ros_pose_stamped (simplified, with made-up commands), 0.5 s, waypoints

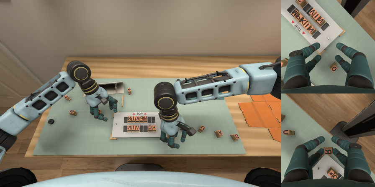R 247 -137 897, -37 -30 -88, -68 74 3, 15, tips 19 -16 131, 19 16 131, -19 18 132, -19 -17 132. L 367 145 887, -29 -31 -91, -72 69 -1, 38, tips 19 27 131, 19 -27 131, -19 -26 131, -19 27 131. Base. Head 0 57. Camera 123 1 1428, 54 0 -84, 0 -100 0
right_pose: {position: {x: 0.2474, y: -0.1372, z: 0.8974}, orientation: {x: 0.356, y: -0.902, z: 0.073, w: 0.233}}
right_gripper: {position: 0.0155}
right_thumb: {thumb_x: 0.0186, thumb_y: -0.0158, thumb_z: 0.1307}
right_index: {index_x: 0.0186, index_y: 0.0158, index_z: 0.1310}
right_middle: {middle_x: -0.0186, middle_y: 0.0178, middle_z: 0.1317}
right_ring: {ring_x: -0.0186, ring_y: -0.0175, ring_z: 0.1319}
left_pose: {position: {x: 0.3667, y: 0.1453, z: 0.8873}, orientation: {x: 0.381, y: -0.899, z: 0.087, w: 0.199}}
left_gripper: {position: 0.0378}
left_thumb: {thumb_x: 0.0186, thumb_y: 0.0272, thumb_z: 0.1311}
left_index: {index_x: 0.0186, index_y: -0.0268, index_z: 0.1310}
left_middle: {middle_x: -0.0186, middle_y: -0.0264, middle_z: 0.1313}
left_ring: {ring_x: -0.0186, ring_y: 0.0268, ring_z: 0.1310}
base: {forward: 0.0000, left: 0.0000, turn_left: 0.000}
head: {pan: 0.000, tilt: 1.001}

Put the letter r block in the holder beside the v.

right_pose: {position: {x: 0.2694, y: -0.0680, z: 0.8977}, orientation: {x: -0.160, y: -0.948, z: -0.082, w: 0.263}}
right_thumb: {thumb_x: 0.0186, thumb_y: -0.0156, thumb_z: 0.1309}
right_index: {index_x: 0.0186, index_y: 0.0161, index_z: 0.1311}
right_middle: {middle_x: -0.0186, middle_y: 0.0127, middle_z: 0.1306}
right_ring: {ring_x: -0.0186, ring_y: -0.0124, ring_z: 0.1299}
left_pose: {position: {x: 0.4105, y: 0.2635, z: 0.8880}, orientation: {x: 0.086, y: -0.972, z: 0.018, w: 0.217}}
left_index: {index_x: 0.0186, index_y: -0.0269, index_z: 0.1309}
